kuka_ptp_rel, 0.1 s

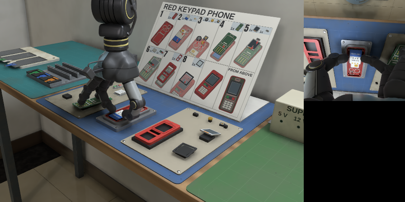R joints 25 45 10 111 -22 26 -69, 637 -204 23, -1 -3 -100, 33 94 -4, 33, tips 0 -28 158, 30 124 157, 0 28 160, -30 125 157. Torso joints 583. Camera -11 -569 398, 84 35 -41, 40 -92 3

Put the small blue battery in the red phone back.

PTP_REL {A1 0.15, A2 -0.31, A3 0.15, A4 0.07, A5 0.06, A6 0.25, A7 -0.11}
GRIP(32.0)
